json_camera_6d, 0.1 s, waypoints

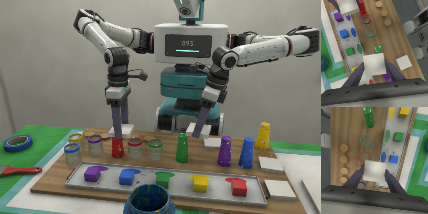R -139 79 879, 1 93 38, -14 37 -92, 75. L 135 74 857, -23 86 46, 34 -36 87, 75. Base. Camera 562, 0 -93 -37
{"right": {"position": [-0.139, 0.079, 0.879], "rotation": [0.990, 0.048, -0.131, -0.140, 0.373, -0.917], "gripper": 0.075}, "left": {"position": [0.135, 0.074, 0.857], "rotation": [-0.910, -0.358, 0.211, 0.344, -0.365, 0.865], "gripper": 0.075}, "base": [0.000, 0.000, 0.000]}

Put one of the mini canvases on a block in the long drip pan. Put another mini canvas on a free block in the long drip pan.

{"right": {"position": [-0.196, 0.111, 0.832], "rotation": [0.990, 0.051, -0.128, -0.138, 0.363, -0.921], "gripper": 0.070}, "left": {"position": [0.065, 0.107, 0.807], "rotation": [-0.937, -0.325, 0.126, 0.246, -0.362, 0.899], "gripper": 0.070}, "base": [0.000, 0.000, 0.000]}
